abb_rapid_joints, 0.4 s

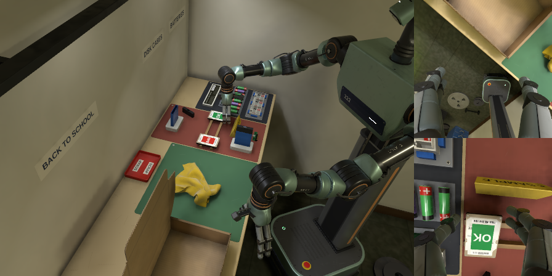R joints 0 51 85 55 -93 -66, 395 -513 36, -9 8 -99, 47 88 3, 82, tips 0 -50 146, 12 49 147, -12 49 147. L joints 57 0 58 0 -115 90, 656 237 229, 0 0 -100, 0 -100 0, 126, tips 0 75 145, 12 -74 147, -12 -74 147. Torso joints 759. Base. Camera 1020 673 1090, -30 -68 -67, -93 35 6
T_ROB_R: MoveAbsJ [0.4,51.0,85.1,55.3,-92.7,-65.8], vmax, fine, tool0;
T_ROB_R: g_MoveTo 81.9;
T_ROB_R: Set_thumb [0.0,-49.9,145.5];
T_ROB_R: Set_index [11.5,49.1,146.7];
T_ROB_R: Set_middle [-11.5,49.1,146.5];
T_ROB_L: MoveAbsJ [57.1,0.0,58.2,0.0,-115.3,90.0], vmax, fine, tool0;
T_ROB_L: g_MoveTo 126.1;
T_ROB_L: Set_thumb [0.0,75.1,145.4];
T_ROB_L: Set_index [11.5,-74.1,146.5];
T_ROB_L: Set_middle [-11.5,-74.1,146.5];
Set_torso [758.5];
Set_base [0.0,0.0,0.0];

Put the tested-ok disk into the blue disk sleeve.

T_ROB_R: MoveAbsJ [0.7,49.5,83.7,53.7,-92.2,-66.8], vmax, fine, tool0;
T_ROB_R: g_MoveTo 80.4;
T_ROB_R: Set_thumb [0.0,-48.4,145.5];
T_ROB_R: Set_index [11.5,46.9,146.7];
T_ROB_R: Set_middle [-11.5,47.0,146.5];
Set_base [-0.2,0.0,0.0];
